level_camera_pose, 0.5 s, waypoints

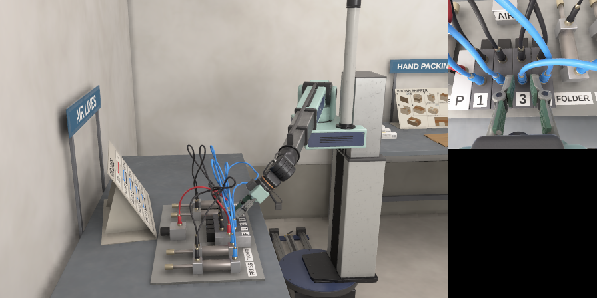R 41 691 1537, -71 70 -5, -6 0 100, 25. Base. Camera 1591, 0 28 96, 100 1 0
R510673634429570495494500600025 B500500500

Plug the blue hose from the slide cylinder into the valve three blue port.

R531665635
